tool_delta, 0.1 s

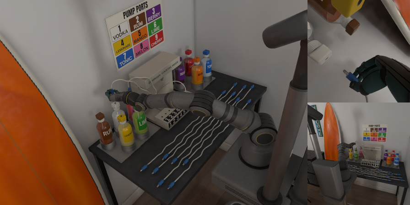R -298 765 1095, -35 9 93, -93 -8 -35, 8, tips 13 29 104, 20 50 105, 4 48 104. Base. Camera 1072, -7 62 78, 99 11 0

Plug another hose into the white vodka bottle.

R500500500500500500492t500518493i498489496m500494497 B500500500
